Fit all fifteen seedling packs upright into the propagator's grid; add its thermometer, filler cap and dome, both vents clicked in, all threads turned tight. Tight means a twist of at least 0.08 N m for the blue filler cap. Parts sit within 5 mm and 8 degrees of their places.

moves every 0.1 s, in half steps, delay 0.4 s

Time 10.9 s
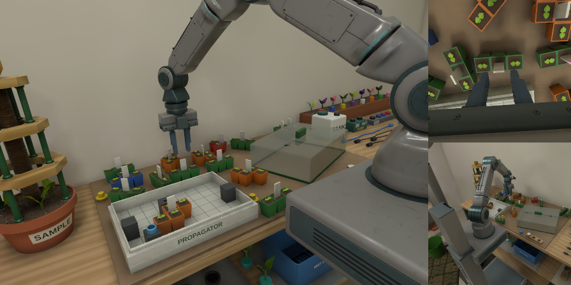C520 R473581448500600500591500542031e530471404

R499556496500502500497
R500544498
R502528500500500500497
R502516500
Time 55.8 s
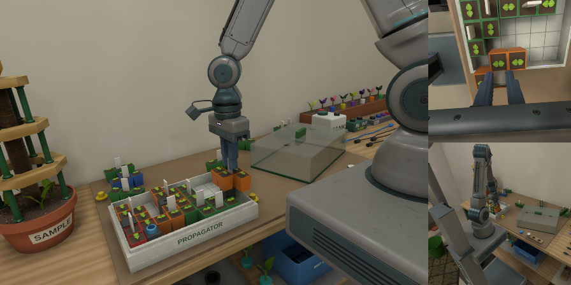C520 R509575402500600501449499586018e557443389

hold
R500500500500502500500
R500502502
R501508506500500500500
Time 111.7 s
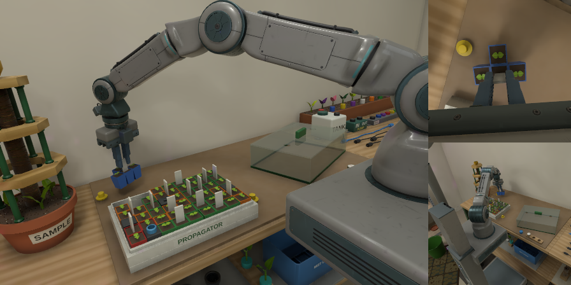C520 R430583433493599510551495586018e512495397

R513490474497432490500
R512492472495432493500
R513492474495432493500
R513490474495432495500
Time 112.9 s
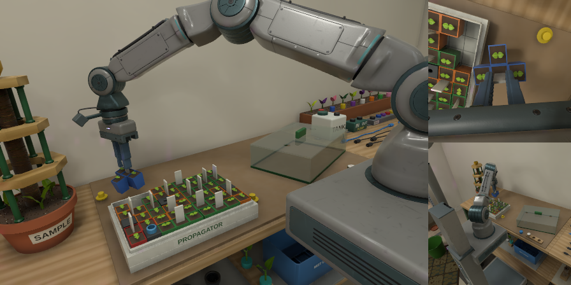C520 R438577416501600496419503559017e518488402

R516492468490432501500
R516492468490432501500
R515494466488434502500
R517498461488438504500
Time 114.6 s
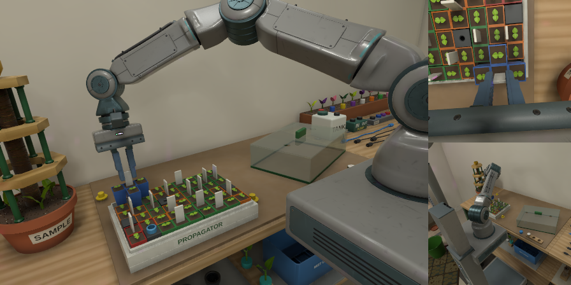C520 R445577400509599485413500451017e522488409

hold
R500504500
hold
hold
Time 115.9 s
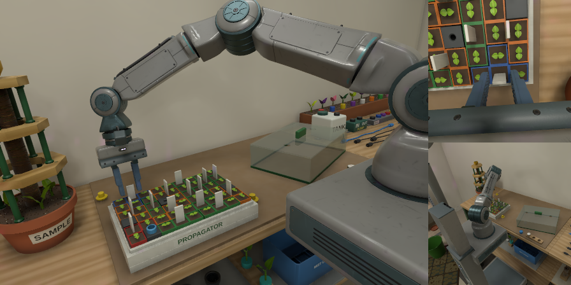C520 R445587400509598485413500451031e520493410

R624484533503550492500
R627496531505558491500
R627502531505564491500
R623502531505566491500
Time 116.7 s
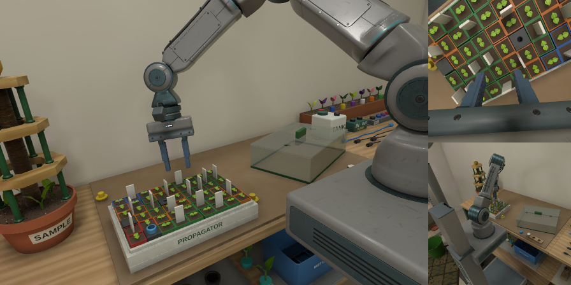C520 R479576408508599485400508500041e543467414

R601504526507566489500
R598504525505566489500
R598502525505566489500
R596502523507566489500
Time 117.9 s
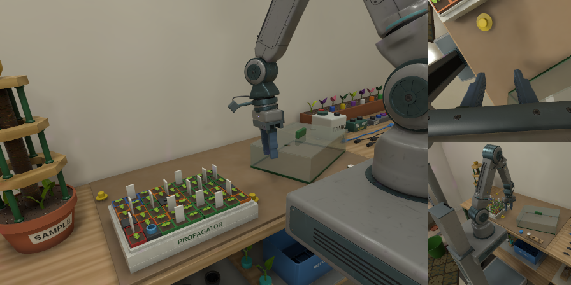C520 R541578423508599485489516598041e571445403

R617504530507566489500
R621506530507564489500
R625508531505562491500
R623516529505556491500
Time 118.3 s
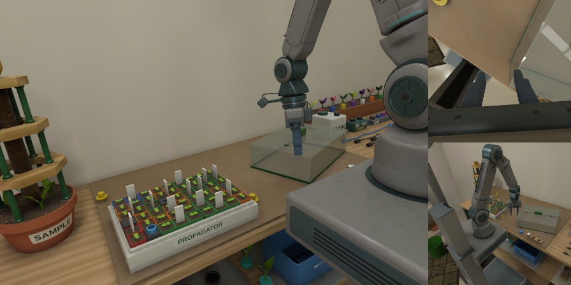C520 R559579427508599485530512595041e577443402

R619526530505548491500
R596536523503534494500
R565542515501520496500
R533534507502510498500
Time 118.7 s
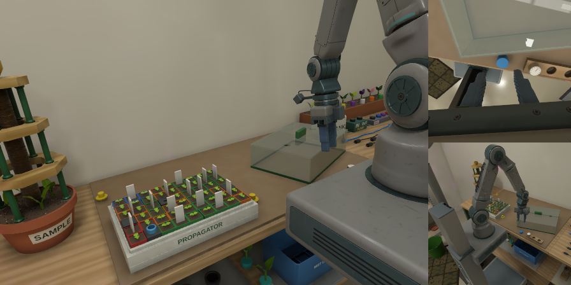C520 R587581434508599485573505568041e585443404

R510518503
hold
hold
hold
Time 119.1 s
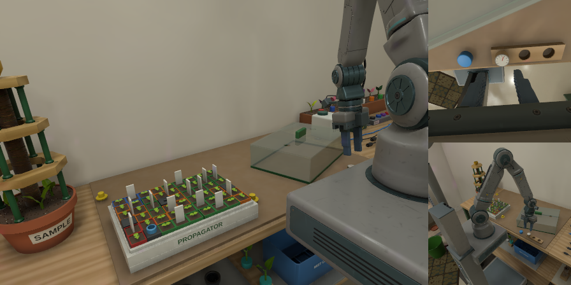C520 R604588438508598485586501550041e592448413

R498524502
R498544502
R498552502
R500542502
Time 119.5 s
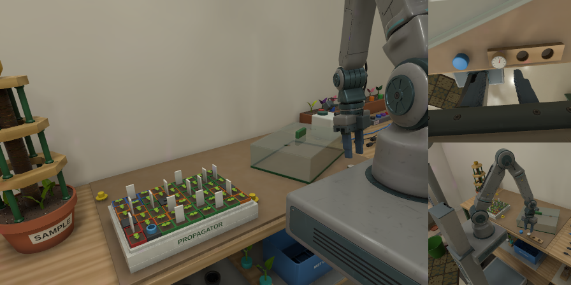C520 R605589438508599485587500550041e592450415

R500526500
R500514500
hold
R500502500
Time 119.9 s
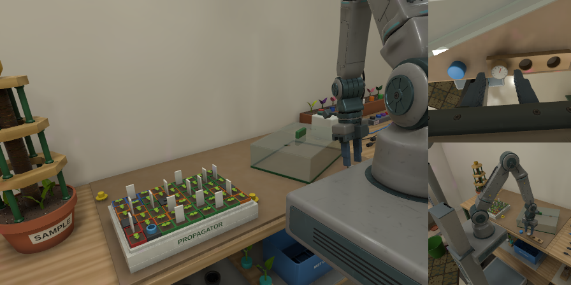C520 R605597439508599485587500550041e592455421

R500500500500500500481
hold
hold
hold
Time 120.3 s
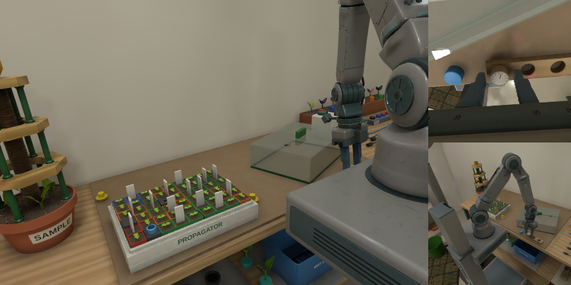C520 R605600439508599485587500550041e592457424

hold
R500500500500500498496
hold
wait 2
R500470500
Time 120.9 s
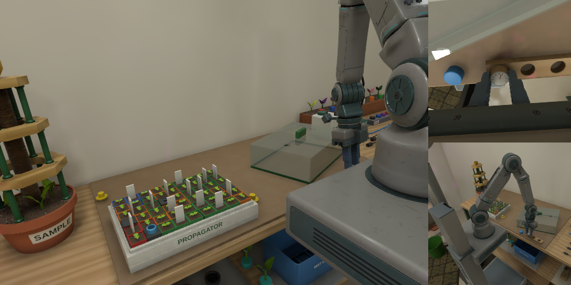C520 R605600439508599485587500550026e592457424

R496440499
R479414493500502502500
R460410485
R432422477
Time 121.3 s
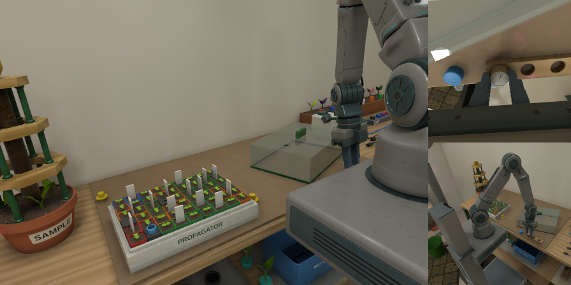C520 R605600439509598485587500549026e591458424

R411442470
R397464468
R392476466
R390488465
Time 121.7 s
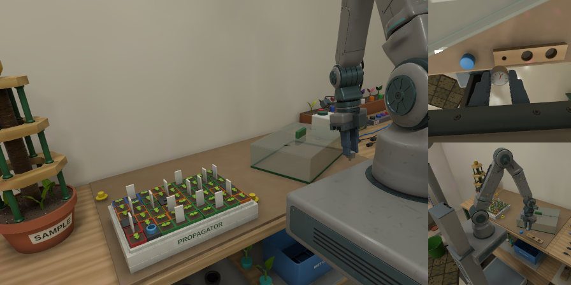C520 R601585438508599485587500549026e590447411

R390492463
R390496465
R390494465500500502500
R390496465
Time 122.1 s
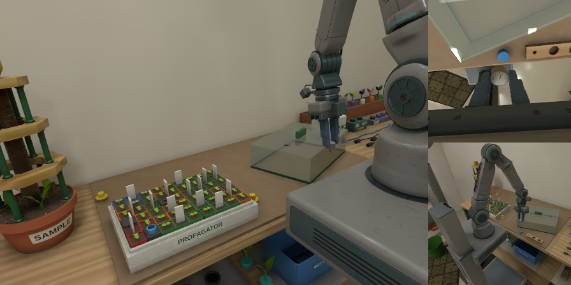C520 R581576431509598485587499549026e582441398

R390496465
R390496465
R390494465
R390494465
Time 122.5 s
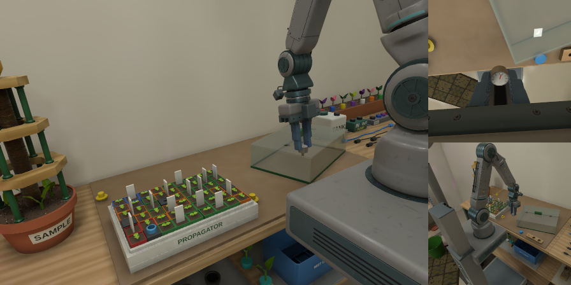C520 R559575424509598485587499549026e573440394

R390494465
R390496463
R390496465
R392496464
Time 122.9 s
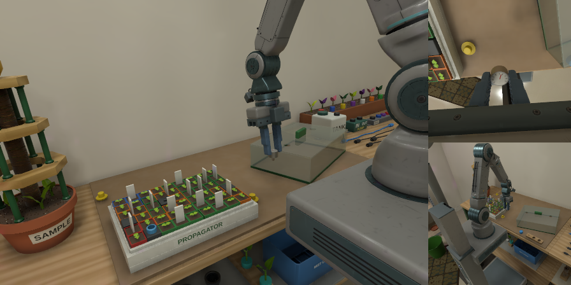C520 R537574417509598485587499549026e564442391

R390494465
R392494462
R390496465
R390500465
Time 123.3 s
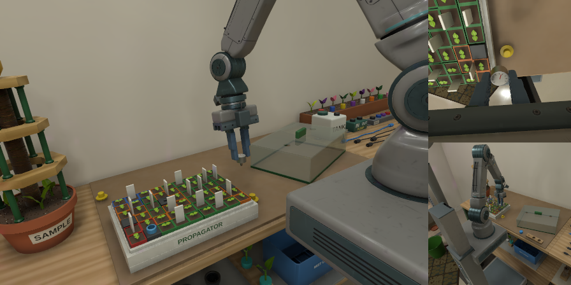C520 R514573409509598485587499549026e554445389

R392506464
R396520466
R405534469
R437546480
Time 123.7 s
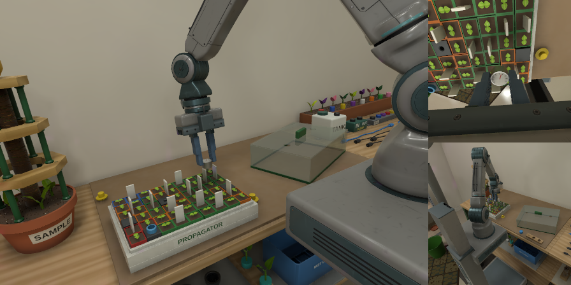C520 R495572403509598485587499549026e543450387

R470548490
R494532499
R500514500
hold
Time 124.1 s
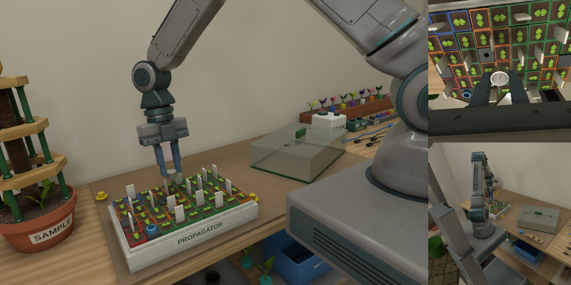C520 R471576395510598485587499549026e530460385

hold
hold
hold
R504506499500498500500
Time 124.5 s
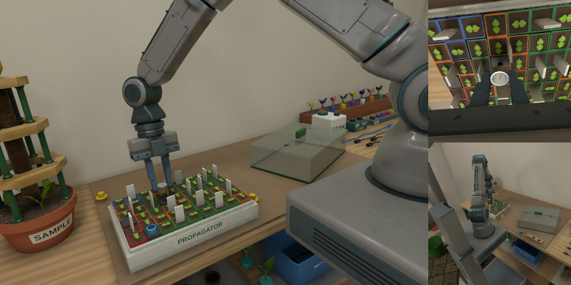C520 R467583394509598485587500549026e525465386

R506514497
R504522497
R502524498
R500524500
R500520500
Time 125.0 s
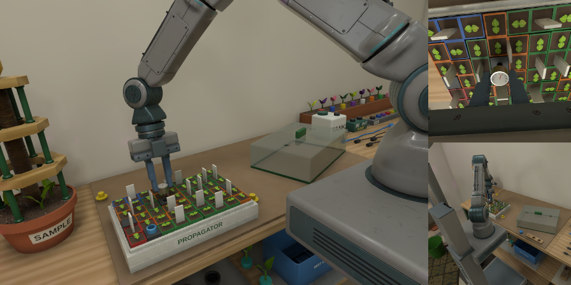C520 R467583394509598485587500549026e525465386

R500512500
hold
hold
R502500500500500500510
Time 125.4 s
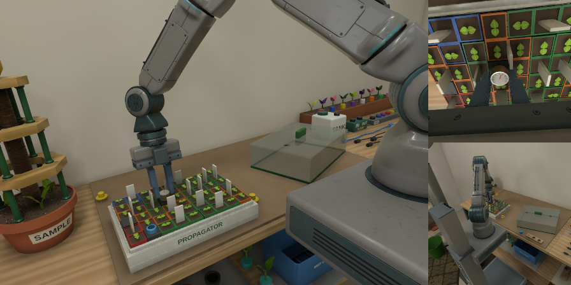C520 R468588394509598485587500549026e523468386

R502500500500500500507
R500498500
hold
R500494500
R502472500
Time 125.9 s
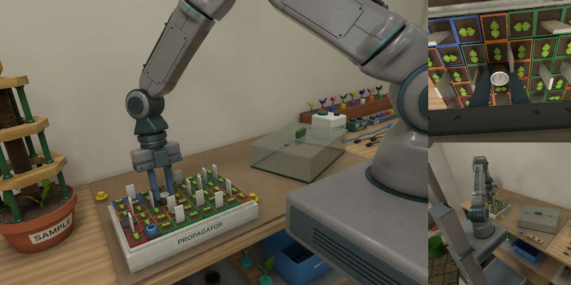C520 R468589394509598485587500549035e522469387

R506446503
R537436517500508502500
R571444533500518502510
R603464546500528502500
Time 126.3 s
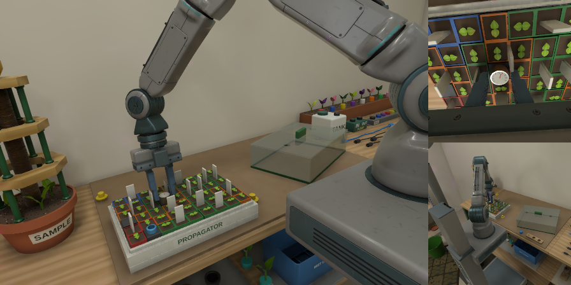C520 R468589393509598485587500549033e523468386

R616482551501536504500
R622496550501542504500
R622500548501548504500
R621500546499552504500
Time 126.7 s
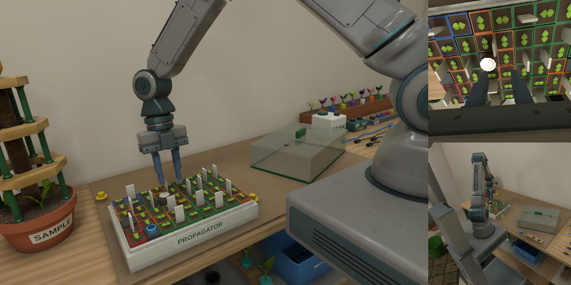C520 R472579396508599485589500546033e531459386

R621500544499554504500
R623500542497556505500
R625502539495556505500
R627502539492558503500
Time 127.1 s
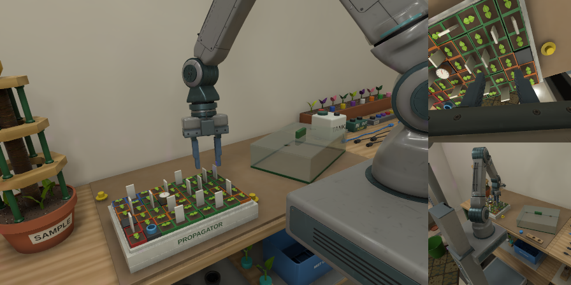C520 R498576406500599484598503518043e547449389

R626502537492558503500
R625500531490556503500
R625500529490554503500
R627502529488550504500
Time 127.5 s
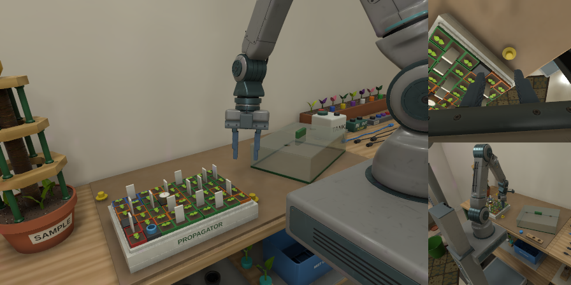C520 R523576415490598484597506478043e562443392

R627504527488548504500
R627512525488542504500
R624524521490538501500
R612546519492530501500
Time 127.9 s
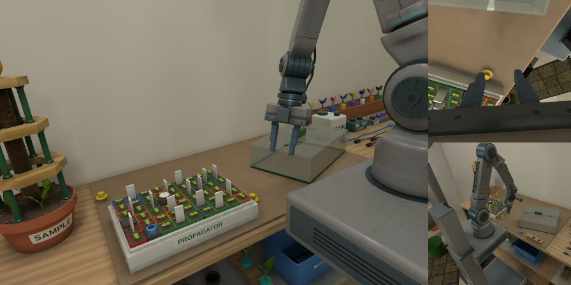C520 R549576422481597484581506441043e576440395

R595564513492522501500
R560568508494512501500
R529558504498506498500
R508534501
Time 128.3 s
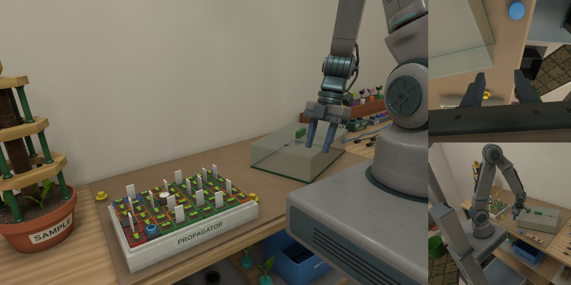C520 R574578427473595483559503419043e588442402

hold
R500500500
hold
hold
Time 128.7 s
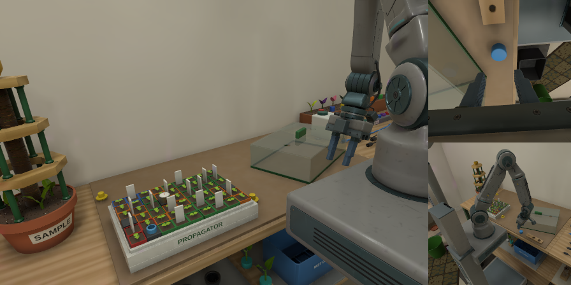C520 R588590429469594483550500413043e596451416

hold
R498524500
R498546500
R500554500
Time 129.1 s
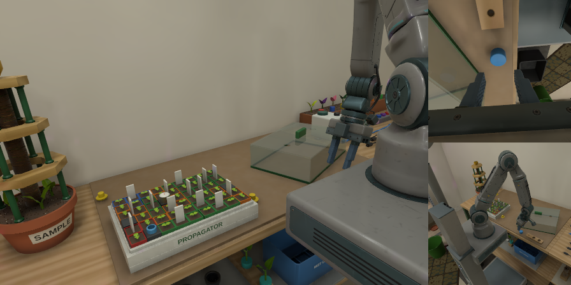C520 R588592429470594483549500413043e597452417

R500542502
R500528500
R500516500
hold
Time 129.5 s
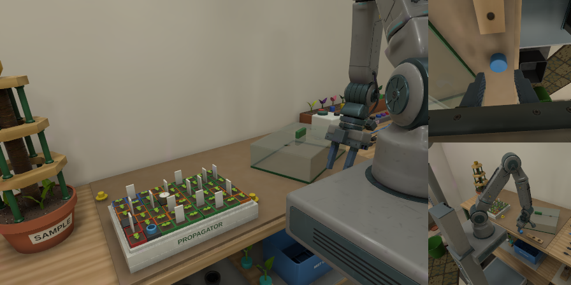C520 R588598429470594483549500413043e599455421

hold
hold
R500500500500500500482
hold
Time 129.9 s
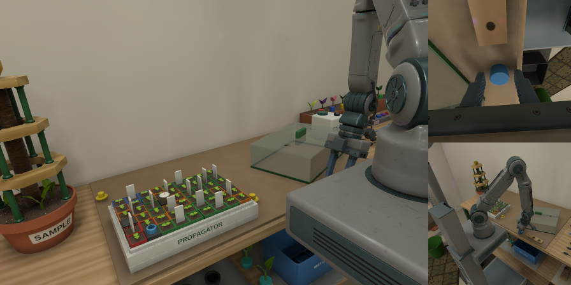C520 R588603429470594483549500413043e602461427

hold
hold
R500500500500500500496
hold
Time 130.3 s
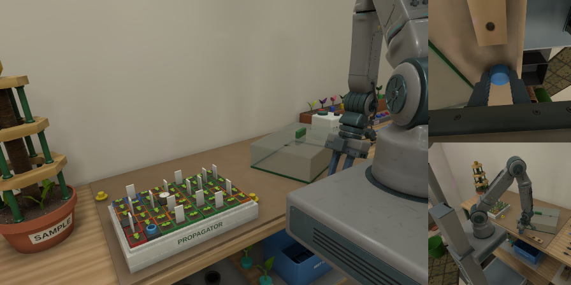C520 R588604429470594483549500413028e602461427

hold
R498468500
R492436499500498500500
R473404496502494500500
R450394491502490500500
R421402485504482497500
R396424480506474497500
R377452475508466497500
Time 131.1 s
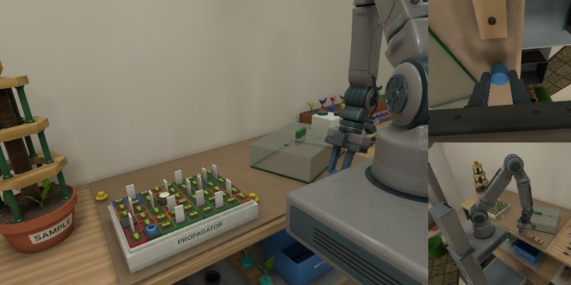C520 R587597429470594483550500413028e599456422

R373472469508460497500
R372486463507454495500
R371490459507448495500
R372494453505444495500
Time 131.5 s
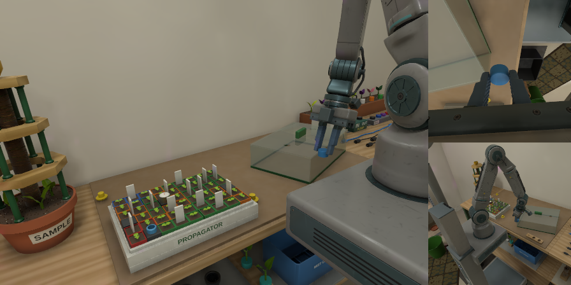C520 R576580427473595483558501418028e586442401

R374494449503442495500
R377494444501440496500
R379494440501438496500
R382494436499438496500
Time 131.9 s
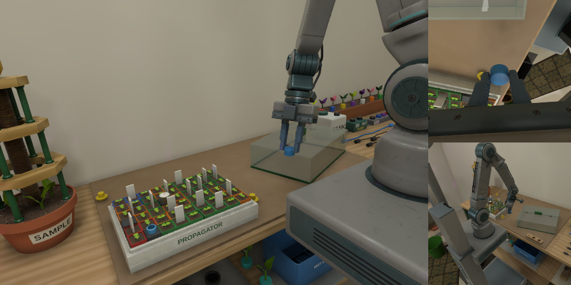C520 R547574419484597481582503443028e574439392

R383494431497438496500
R387494429495440497500
R389494425494442497500
R392494420492446497500
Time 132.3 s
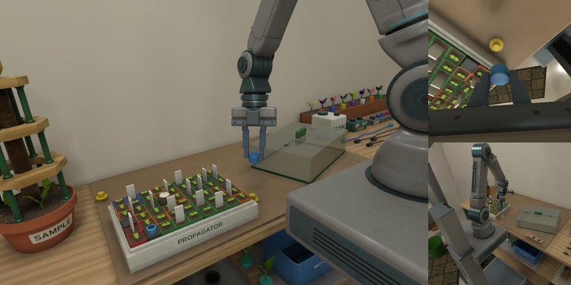C520 R522573408496598478598500482028e561442388

R393496416492450497500
R397500411492454497500
R401508409490458497500
R409528412492466499500
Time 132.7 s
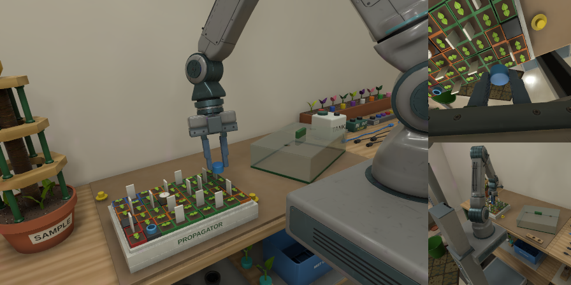C520 R499572393509597477597497525028e547447385

R421546422492472499500
R448556445496482501500
R472554472
R493534491
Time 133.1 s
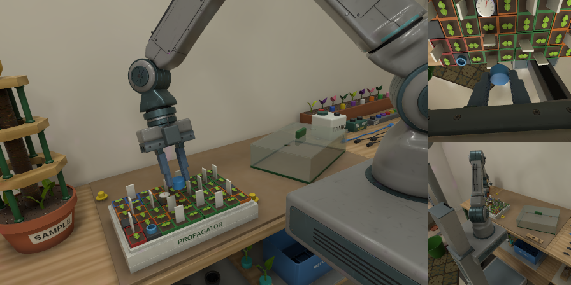C520 R478572376519595475583498555028e532457382

R498512500
R500500502498500500500
hold
hold
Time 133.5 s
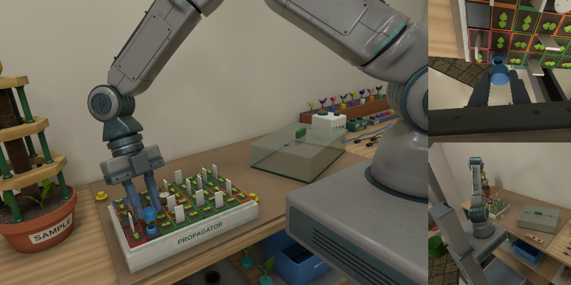C520 R466582364523594475575499566028e519469379

R502506502500500500504
R504514501
R504518501
R502518502500504500500
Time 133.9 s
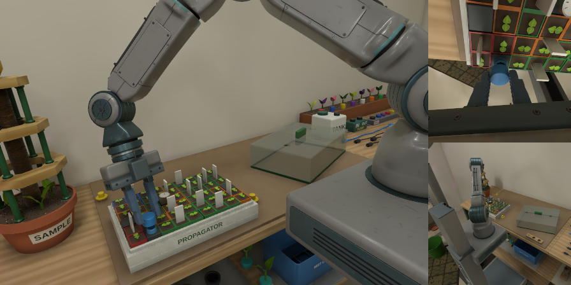C520 R465584364523594474575500566028e519470379

R500514500500518500500
R500508500500538500500
R500504500500558502500
R500506500500572502500
